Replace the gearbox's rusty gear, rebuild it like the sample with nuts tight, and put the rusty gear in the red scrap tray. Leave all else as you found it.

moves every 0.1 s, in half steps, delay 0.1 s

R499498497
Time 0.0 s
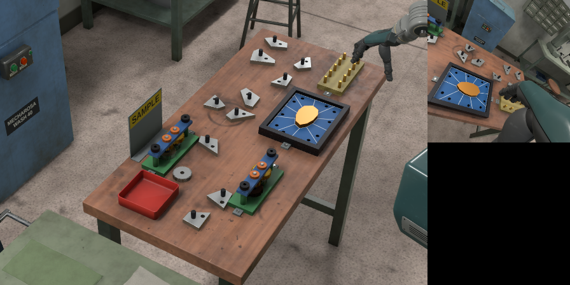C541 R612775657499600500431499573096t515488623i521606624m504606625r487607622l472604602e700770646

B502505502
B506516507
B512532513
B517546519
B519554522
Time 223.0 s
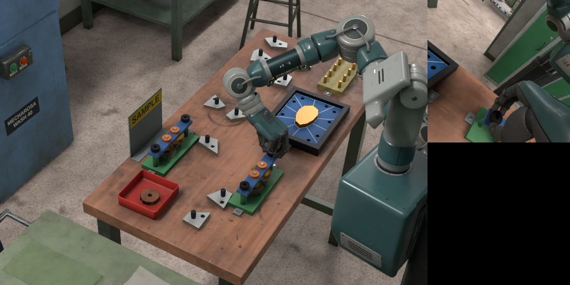C541 R543815615500600500584500445018t515531624i524563625m506564625r490542556l478542551e595742638

R502498497501618498500t502516495i498492498m500493497
R502498497501618498500t502518494i498491498m500492497r500501500e598498514
R502500497501618498500t502520493i498490497m500491496
R500498496500608500500e600508506
R500498496500590500500e589522505
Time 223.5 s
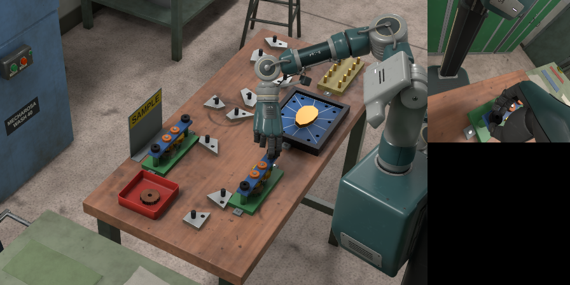C541 R544815615500600500495500400018t515531624i523563625m506564625r490543556l478542551e618743643

R499498497500560500500
hold
R498498496500506500500
hold
hold
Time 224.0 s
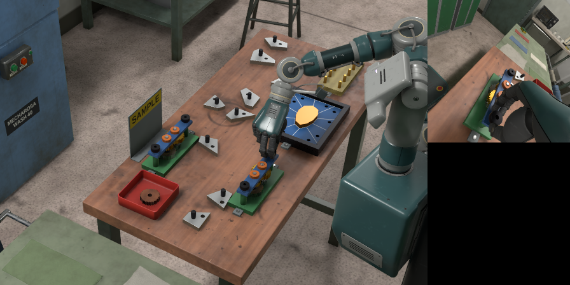C541 R544815615500600500452500412018t515531624i524563625m506564625r490543556l478542551e630745644

Rt502513496i499494498m500494498
R499498497500492500500t500503500i500499500m500499500
R499498497500468500500t500499500i500501500m500501500
R499500497502438501500t500499500i500501500m500501500
R499500497501408503500t500499500i500502500m500502500
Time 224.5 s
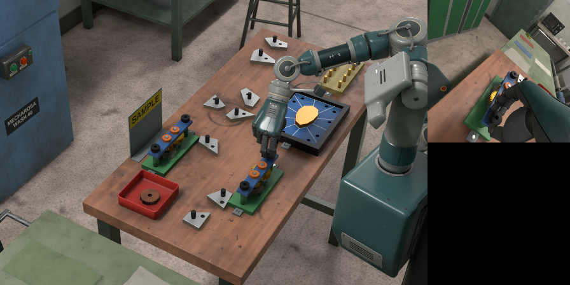C541 R544815615500600500464500407021t515528624i524565625m506565625r490543556l478542551e628746644

R499500497499390502500t500498500i500502500m500503500
R499500497500382500500t499495500i500505500m500505500r500499502l500499501
R500500496500380500500t499495500r500500504l501497503e396500484
R500500496500380500500r500499504l500499504
R502498497500380500500t500499500r500497504l500499503
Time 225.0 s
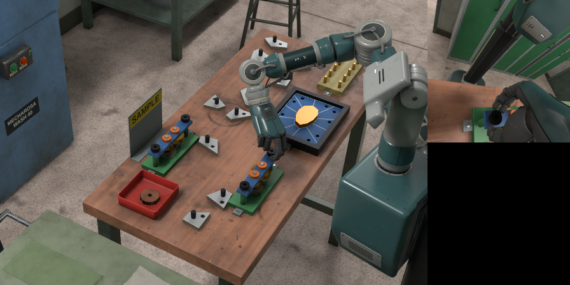C541 R543815615500600499556500417031t515524624i524570626m506570625r490543559l478540553e606748643

R501500498502380501500r500497504l500500505e432488475
R499498497502380501500r500499505
R500498496502380501500l501500504e452464470
R502498497500380500500r500500502
R502498497500380500500r500500501
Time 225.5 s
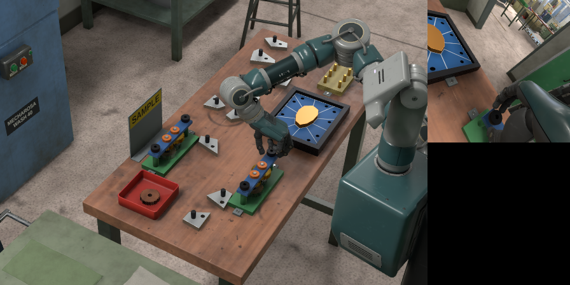C541 R543815614500600500600500506032t515523624i524570626m506570625r490540565l479539559e590744637

R501500498499380502500
R499500497499380502500
R500500496499382502500
R500498496501382503500e549482512
R501498498501382503500
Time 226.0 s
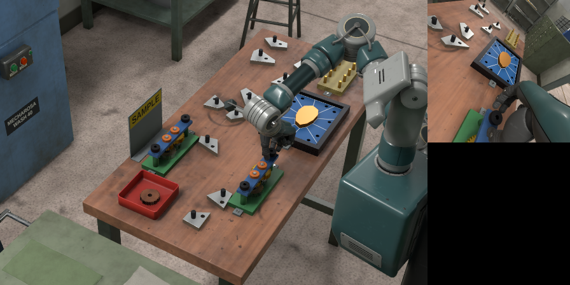C541 R543815614500600499545500589032t515523624i524570626m506570625r490540566l479539560e592740636

R501498498499380502500
R502500497499380502500e610506526
R502500497499382502500
R502498497500382504500
R501498498500386504500
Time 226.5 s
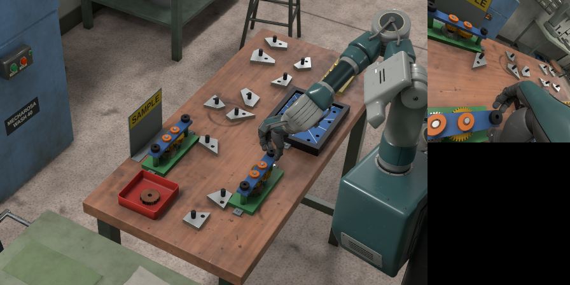C541 R543815614501600500447501585032t515523624i524570626m506570625r490540566l479539560e615739642

R500498500500392504500t500501500i500498500m500499500e621538498
R498500499499404502500t500507500i500494500m500495500e594540496
R497500501499416502500t500505500
R499500502498444503500t500505500i500494500m500495500
Rt500504500i500495500m500501500
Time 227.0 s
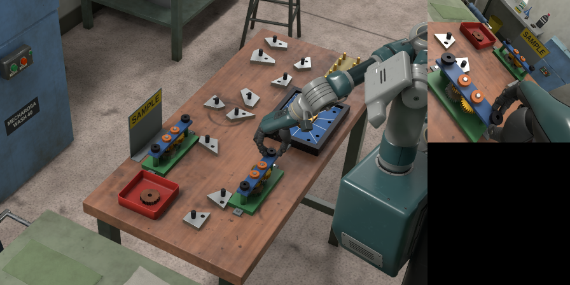C541 R543815615501600501401500516023t515528624i524565626m506566625r490540566l479539560e641748643

R499498497500516500500t500501500i500499500m500499500
R500500496501550498500t500505499i499497499m500498499r500500499l500500499
R500500496501580498500t500504498r500500497l500500497e450502511
R499500497501600498500t501506499i499496499m500496499
R499500497501614498500t501505499i499495499r500500497l500500497
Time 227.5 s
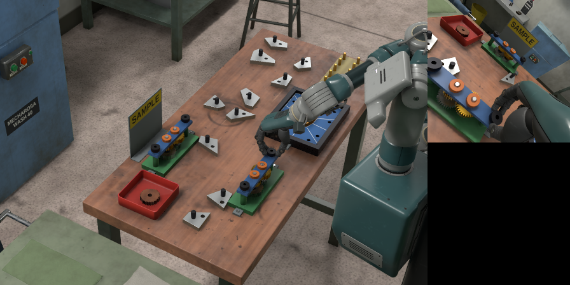C541 R543815615500600500412500547020t515530624i524564626m506565625r490540564l479539558e638749643

R499500497501618498500r500500497
R499500497502620497500l501501498e361466485
R499498497500620496500t501506499r500501498l500501498
R499500497500622496500e385462464
R502500497500622496500e404458459
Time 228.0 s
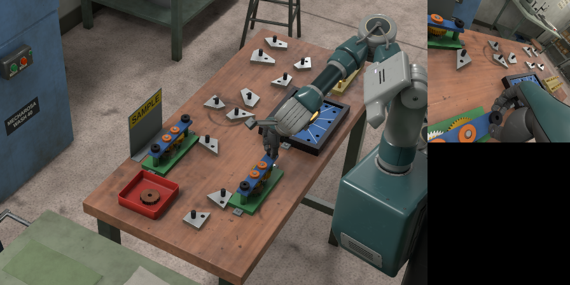C541 R543815614500600500494500600019t514529624i524563626m506564625r490541560l479540554e607743642

R502498497502622497500e420452454
R499500497502620497500e442478469
R499500497501620498500
R501500498501620498500
R501500498501620498500e494520506
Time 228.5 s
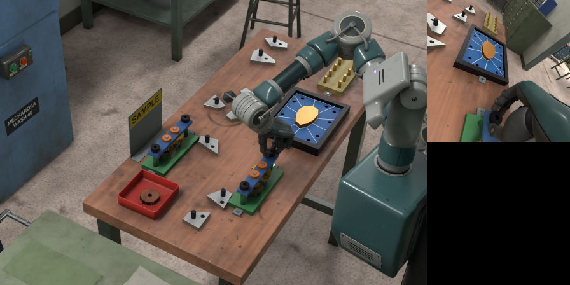C541 R543815614500600500584500555019t515530625i524563626m506564625r490541560l478541554e589736633

R501500498501618498500
R502500497500618500500
R502500497500620500500
R501498498501620498500
R501498498499618497500
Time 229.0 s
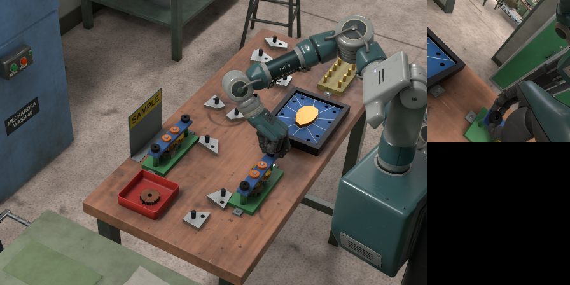C541 R543815615500600500590500456019t515529625i524563626m506564625r490541560l478541554e592741637

R499500497500618500500
R501500498500620500500
R502498497501620498500
R502498497501618498500
R499498497500608500500
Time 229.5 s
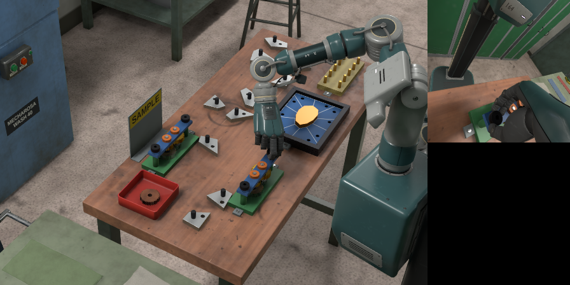C541 R544815615500600500507500400019t514529625i524563626m506564625r490541560l478541554e612744643

R499498497500594500500e590516503
R499498497500564500500
R499498497500530500500
hold
Rt504506498r500501499
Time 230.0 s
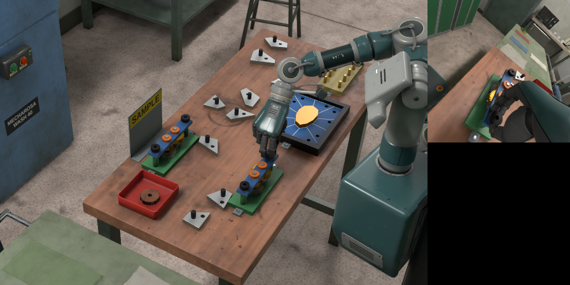C541 R544815615500600500452500412019t513529625i524563626m506565625r490541560l478541554e630745644

hold
Rt503504499i500497499m500498499
Rt500501500i500499500m500499500r500499500
R499498497500494500500t499500500i500501500m500501500r500499501
R499498497500476500500t499499500i499502500m500502500
R499500497500456500500t500498500i499502500m500502500
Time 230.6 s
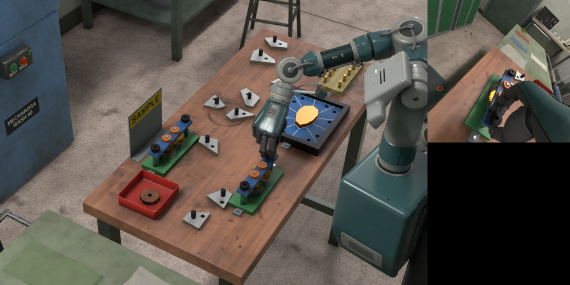C541 R544815615500600500453500412021t513528624i524563626m506565626r490541559l478541554e630746644

R499500497500434500500t500497500i500503500m500503500
R499500497499418502500t501495500i500507500m500506500r500500501l500500501
R499500497499408502500i500505500m500503500r500500502l501499503
R500500496500410500500t502506500i500493499m500495500r500499506l501499506
R500498496502424501500t501507500i500492499m500494500e430496490
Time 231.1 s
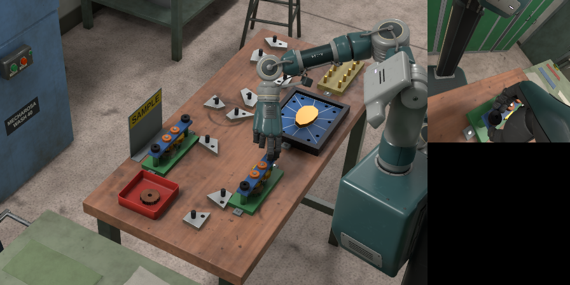C541 R543815615500600499518499402032t514523624i524570626m506571626r490541561l479540556e611748644

R500498496500444500500i500493500m500494500
R501498498500470500500t500501500i500499500m500499500
R501500498500494500500t501512497i499493498m500495498r500501499l500500499
R501500498502522501500t501522493i498488496m499491496r500500497l500500497
R501500498501544498500t502528489i497485494m499487494
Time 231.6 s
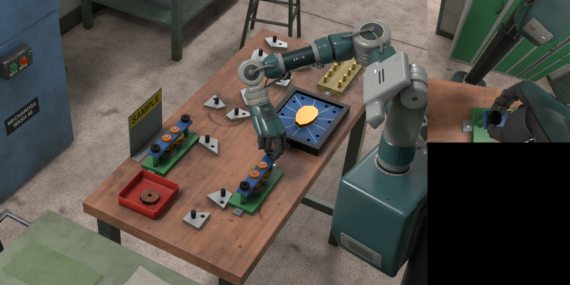C541 R543815615500600499549499413021t516529625i524564626m506564625r490540566l479539560e605747643

R501498498501568498500t502523492i498487496m499490496r500500497l501500497
R502498497501584498500t504518494i498490497m500493497r500500497
R502498497500594500500t506520493i498489496m500491496l501500498
R499498497500590500500t508523491i498488496m500489495r500500497l500500498e581492500
R499498497500576500500t509526490i498488495m499487494l500500498
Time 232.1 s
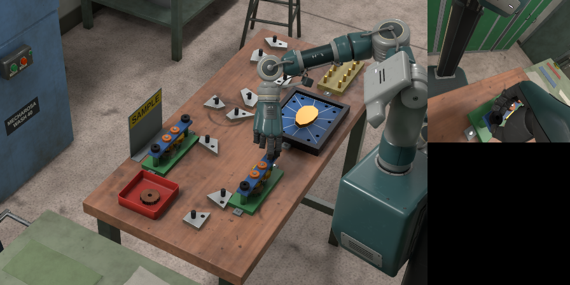C541 R544815615500600500492500400017t510531624i524562625m506564625r491540561l479540556e620748645

R498498496500556500500t511525490r499500497l500500498
R498498496500532500500r499501498l500501498
R497496498t513525490i497489496l500501498
hold
Rt515526490r500501499l500501499
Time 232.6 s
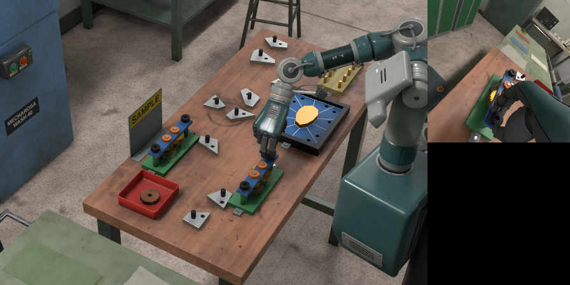C541 R544815614500600499452499412016t508531623i524560624m506564625r490540558l479541552e630746644

Rt514525491
Rt507512497i499495499m500494498
R498498499502500501500t499500500i501500500m500500501r500499501l500499500
R498498499502486501500t500499500i500501500m500501500
R498498499502468501500t500499500i499502500m500502500
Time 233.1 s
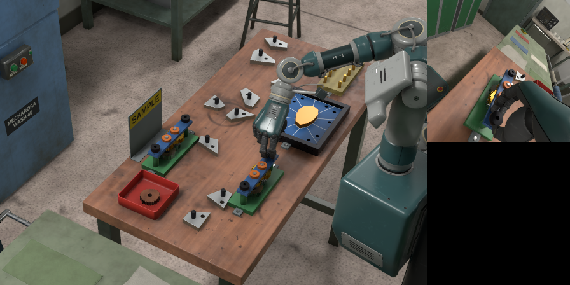C541 R544815614500600499453499412018t508530623i525561625m506565625r490541557l478541551e630746644

R496498500500444500500t501498499i499502499m500502499
R497498498499422502500t504499500i499501500m501500500r500500502l501500502
R498498496499418502500t507500501i499501500m500496500r500500508l501499508
R500498496500430500500t506498502i499502501r500500508
R502498497500454500500i500501500m500495500
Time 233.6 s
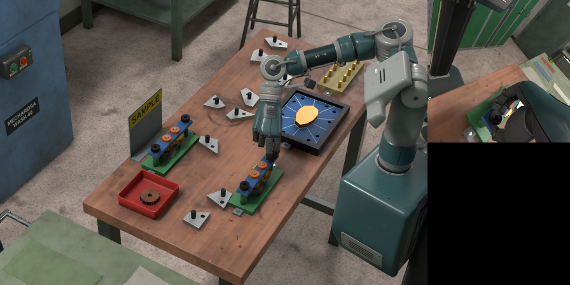C541 R543815615500600499499499400023t511528623i524565625m507565625r490540561l479540555e618748645

R502500497500478500500t502506499i500497499m500498499r500500501l500500501
R503500499500506500500t502517495i499492498m500495497r500500498l500500498e501494498
R503500499501530498500t503525491i498488497m499490495r500500497
R502498497501558498500r500500497l501500497
R502498497501578498500t504524491i498487496m499488495r500500497
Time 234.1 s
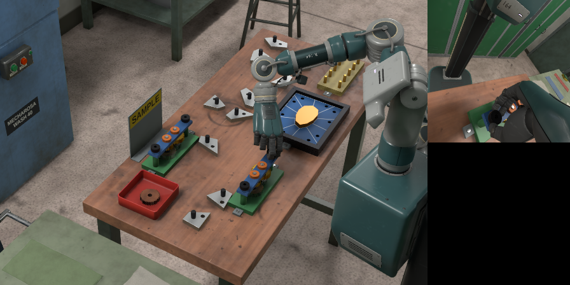C541 R543815615500600500510500401018t514531624i523564625m506563625r490540564l479539558e615747644

R502498497500582500500r500500497l501501498
R500498496500570500500t509523491r500500497l500501498
R499498497500546500500t513523492m500487494r500500497l500500498
Rt516523492i498491497l500500498
R498498499502506501500t517524492r500501498l500501498
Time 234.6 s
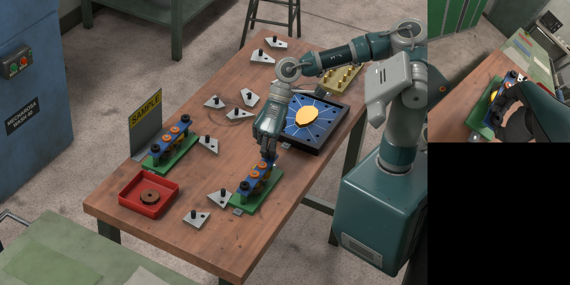C541 R544815614500600499454499411016t505532623i524561624m506563625r490540560l479540554e630747644

hold
Rt517525491m499486494r500501498l500501498
Rt513518495i499494498m499490496r500501499l500500499
Rt504505499i500498499m500497499r500500501l500500501
R498498499t499500500i500501500m500501500
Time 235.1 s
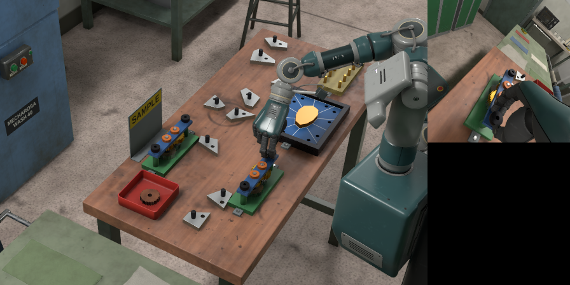C541 R544815615500600500453500412017t507531623i524561624m506564625r491541557l478541552e630746644

Rt500499500i499502500m500501500
Rt501498500i499502500m500501500
Rt502497500i499503500m500502500
Rt503493500i500507500m500506499r500499501l500499501
Rt505494501i500509501m500506500r500500503
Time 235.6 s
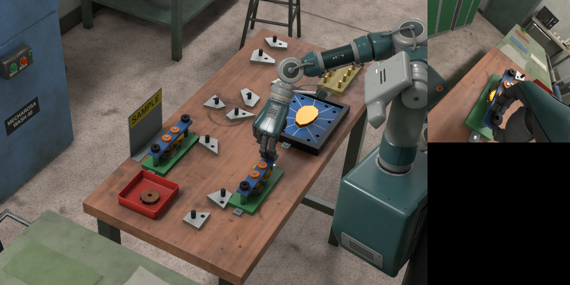C541 R544815615500600500452500412023t507528623i524564624m507567625r491541558l478541553e630746644

Rt506496501i500508501m500503500r500500504l500500502
Rt505498501i500502501r500500503l500500502
R502496497t503499500
R502484497t502500500r500500502l500500502
R499468497t501497500i500503499m500503500
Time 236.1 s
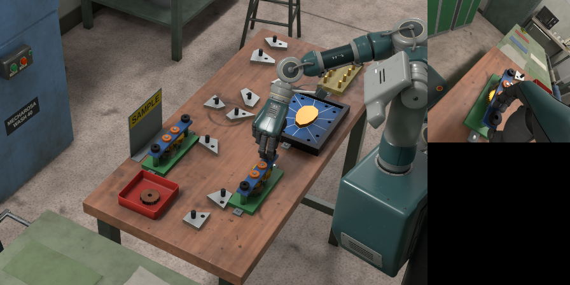C541 R544815615500600500452500412034t514522624i524572626m507571625r491540563l478540556e630746644

R499446497t501491500i500509499m500509500r499500502l500500502
R499426497t501490500i500510500m500510500r499500502l501499503
R499404497r500500502e509468489
R503396495e511462485
R513408485e520468486
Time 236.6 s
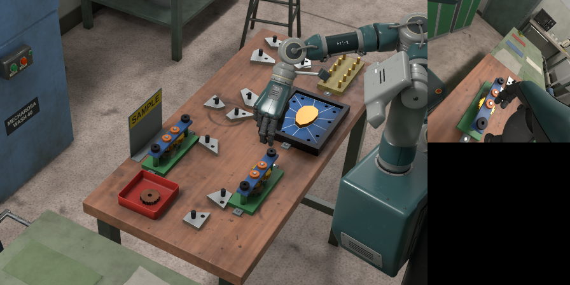C541 R544795615500600500452500412055t515512624i524582625m507582625r490540566l479539559e633739641

R527436474
R529472473
R522498478
R510508487
hold
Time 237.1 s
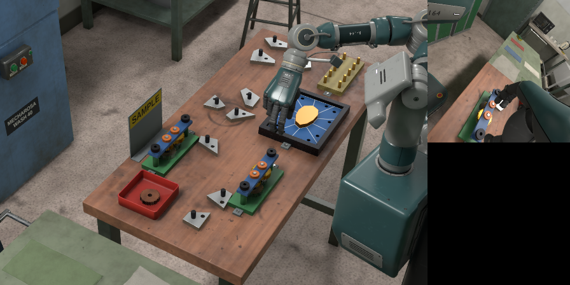C541 R549787610500600500452500412055t515512624i524582625m507582625r490540566l479539559e638737640

hold
R502500497
hold
hold
hold
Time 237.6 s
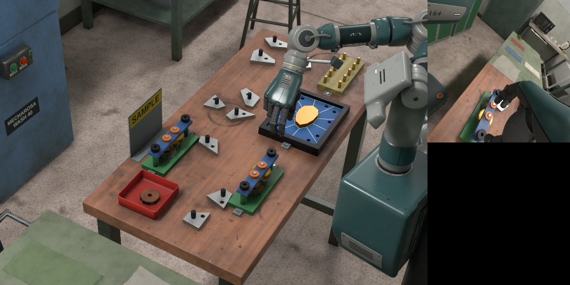C541 R549788610500600500452500412055t515512624i524582625m507582625r490540566l479539559e639738640

hold
hold
hold
hold
hold
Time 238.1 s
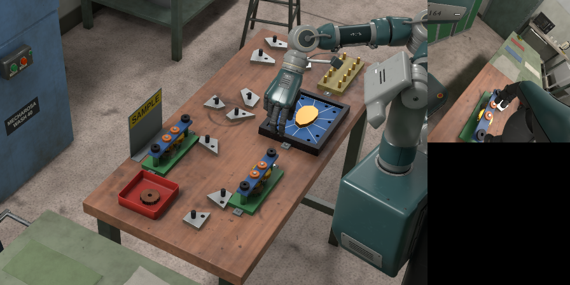C541 R549788610500600500452500412055t515512624i524582625m507582625r490540566l479539559e639738640

hold
hold
hold
hold
hold
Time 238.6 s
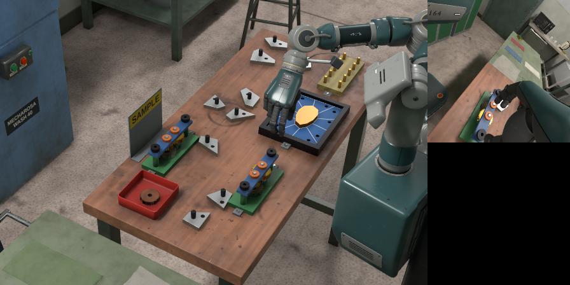C541 R549788610500600500452500412055t515512624i524582625m507582625r490540566l479539559e639738640

done
